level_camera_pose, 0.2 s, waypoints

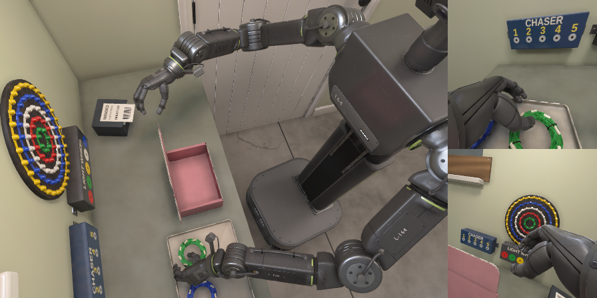R -160 689 445, -16 75 -65, -87 -41 -26, 30, tips 13 18 105, 18 61 105, 3 60 105, -10 61 102, -23 63 92. L -69 958 79, -41 82 40, 69 0 72, 36, tips 13 -15 104, 20 -64 105, 5 -63 105, -8 -34 55, -18 -32 50. Base. Camera 1005, 5 90 43, 100 -5 0
R460672361484575435413459474030t500500500i500500500m500500500r500500500l500500500 L483740270459582540569500572036t500500500i500500500m500500500r500500500l500500500 B500500500

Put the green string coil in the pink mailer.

R460672361484575435412459474030 L483744270459582540569500572036l501500499
